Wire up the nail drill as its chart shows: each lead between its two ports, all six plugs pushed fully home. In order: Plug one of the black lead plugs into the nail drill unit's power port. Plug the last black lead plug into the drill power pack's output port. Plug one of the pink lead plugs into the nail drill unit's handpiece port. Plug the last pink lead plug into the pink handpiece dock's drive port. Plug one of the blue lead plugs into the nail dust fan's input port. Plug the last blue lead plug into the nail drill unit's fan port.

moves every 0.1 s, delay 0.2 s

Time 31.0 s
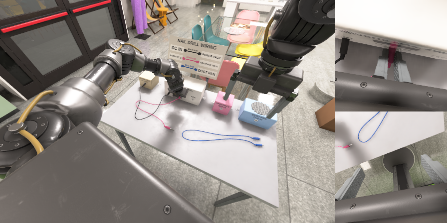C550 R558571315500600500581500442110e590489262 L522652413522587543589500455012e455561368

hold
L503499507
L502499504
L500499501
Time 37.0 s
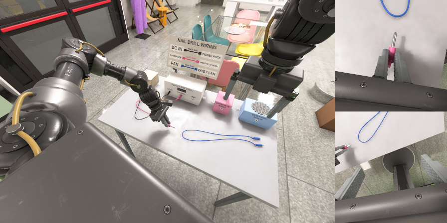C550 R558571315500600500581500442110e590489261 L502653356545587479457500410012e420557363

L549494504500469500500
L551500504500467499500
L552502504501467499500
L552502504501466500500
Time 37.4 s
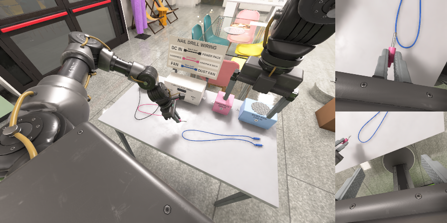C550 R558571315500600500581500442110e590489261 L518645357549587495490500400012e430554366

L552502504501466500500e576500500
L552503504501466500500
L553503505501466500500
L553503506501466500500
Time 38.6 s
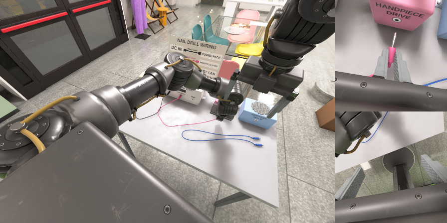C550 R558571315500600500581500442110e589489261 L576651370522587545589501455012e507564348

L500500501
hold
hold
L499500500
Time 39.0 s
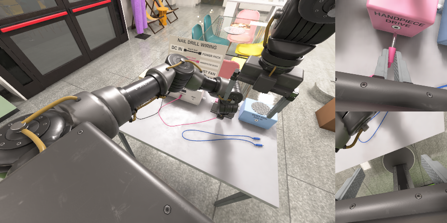C550 R558571315500600500581500442110e590489261 L578652372523586545589500455012e507565348

hold
L499500501
L500500502
L501500503
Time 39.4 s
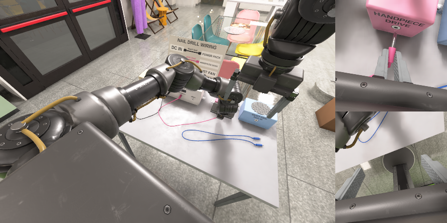C550 R558571315500600500581500442110e590489261 L578652372522587545589500455012e507565348

L501500503500499500500
L501500503
L501500504
L502500505
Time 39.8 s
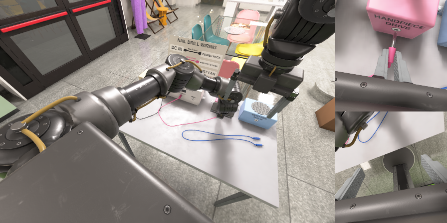C550 R558571315500600500581500442110e590489261 L578652374522587545589500455012e507565348

L503500505
L503500504
L502500506
L502500506
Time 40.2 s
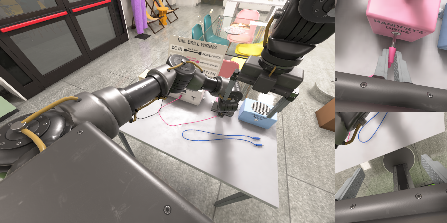C550 R558571315500600500581500442110e590489261 L579652375522587545590500455012e508565347

L502500506
L502500506
L502500507
L503500508
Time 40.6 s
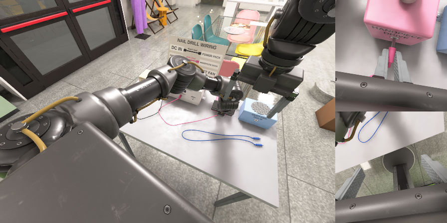C550 R558571315500600500581500442110e590489261 L580652378522587545589500455012e509565346

L503500508
L503500508
L503500509
L504500510
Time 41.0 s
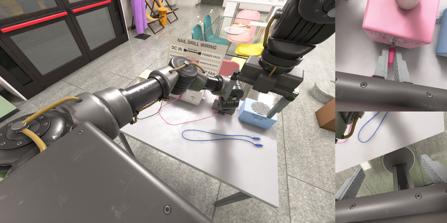C550 R558571315500600500581500442110e590489261 L581652379522587544589500455012e510566346

L504500511
L504500511
L504500510
L503500509
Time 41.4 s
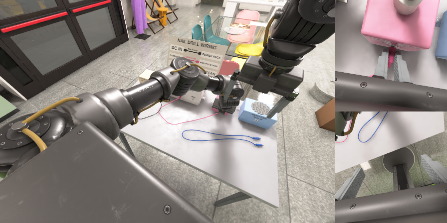C550 R558571315500600500581500442110e590489261 L582652381522587544589500455012e511566345

hold
hold
L502500507
L501500504
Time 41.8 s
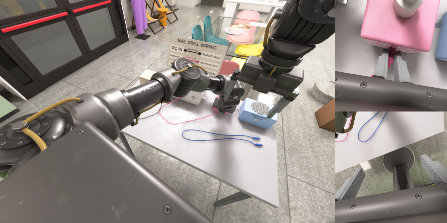C550 R558571315500600500581500442110e590489262 L582652382521587544589500455012e513567344

L499500501
L498500499
hold
hold
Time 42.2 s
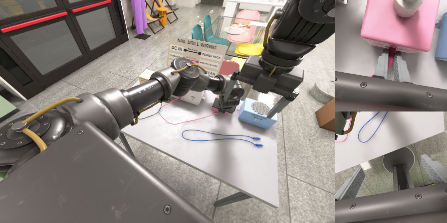C550 R558571315500600500581500442110e590489261 L582652382522587544589500455012e511566344

hold
R504503501499507500500e500500500 L498500499500500501516
R508508503499514501494e502501500 L498498498
R511512504498520502500e508507502 L497489493
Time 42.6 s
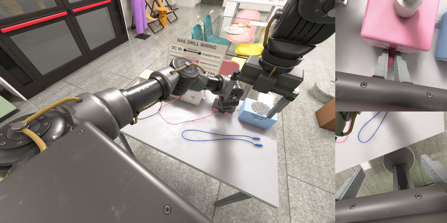C550 R558571315500600500581500442110e590489261 L582652381523586545589500455012e510566345

R514513504498525503489 L493479488
R517515505498529503500 L481470481498502501500e480473519
R518517506498530503496 L468466477497505502500e468467527
R517518506498531504500 L454469477495509503500
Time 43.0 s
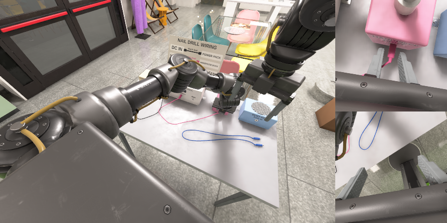C550 R562575316497600498563500422099e593492262 L580648379522587545589500455028e509563347

R517517506499532504495 L444478478494512504504
R517516507500532504500 L439486480493514504500
R518517506500531504496 L438491481493515505500
R519518506500531504500 L436493482493515506500
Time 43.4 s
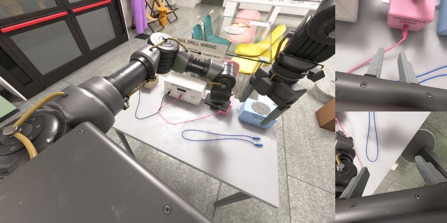C550 R570582319490600498523500403090e602500263 L563636370524589538583501445028e492551358

R518517506501531504495 L437493482493515506500
R518518506501532504500 L436493481493515506500e444488509
R517517506502532504496 L436493481494515507500
R518517506502532504500 L436493482495515507500
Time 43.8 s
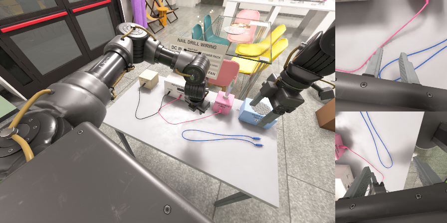C550 R577589322485599503478500402081e612510262 L537632362525594525570500429032e467547366

R519517506503532503495 L439493482495515507500
R518518506503531503500 L446495484495513507500
R517517506503531503496 L455495487496511506500
R518517506504532503500 L467497490497508504500
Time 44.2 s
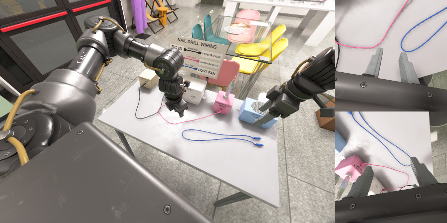C550 R585596324483598514436500423072e621518259 L512629355520597513553501415032e445543367

R519517506504532502495e512513493 L478498493498505503500
R518518506504532501500e509513496 L490499497499503502500
R519518506504532501496
R518518506504531501500 L499501500
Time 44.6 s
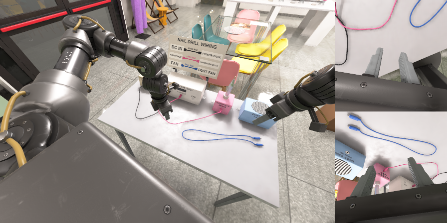C550 R592603327488596525409500458063e627526256 L498627350516598508543500410032e433542366

R518517506504531500495
R518517506505532499500
R517517506505532499496
R517517506504532499500
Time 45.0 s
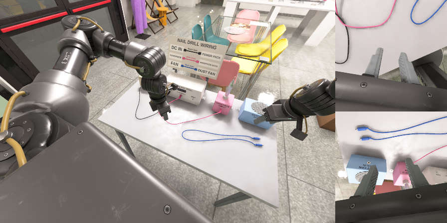C550 R600611330501595533400500502054e629533255 L496628350515599507542500409032e432542366

R518518506504532498495
R519517507504532497500e485507518
R517517506503531497496e480501521
R517516506503531497500e477501523
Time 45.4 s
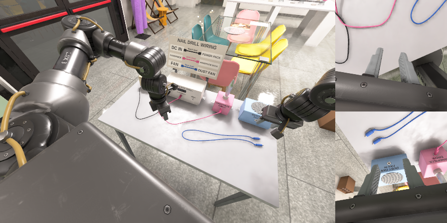C550 R607619332518592534412500547045e627539260 L497628350515599507542500409032e432542366

R517517506503532497495e474503524
R518519506502532496500e469508527
R518522506502532496496e465513529
R517531506502530496500e463524529
